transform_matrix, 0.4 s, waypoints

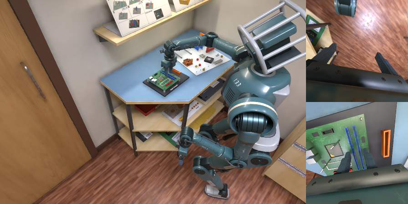R 511 -247 857, 0 0 -100, -44 -90 0, 36. L 290 229 669, 0 0 -100, 0 100 0, 110. Base. Camera 274 792 1697, 22 -65 -73, -95 -31 -2
right matrix: 0.900 -0.436 0.004 0.511 -0.436 -0.900 -0.002 -0.247 0.004 0.000 -1.000 0.857; gripper: 0.036
left matrix: -1.000 0.000 0.000 0.290 0.000 1.000 0.000 0.229 0.000 0.000 -1.000 0.669; gripper: 0.110
base: 0.000 0.000 0.000

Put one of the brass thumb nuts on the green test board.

right matrix: 0.876 -0.482 0.006 0.467 -0.482 -0.876 -0.002 -0.296 0.006 -0.001 -1.000 0.895
left matrix: -1.000 0.000 0.000 0.290 0.000 1.000 0.000 0.229 0.000 0.000 -1.000 0.670
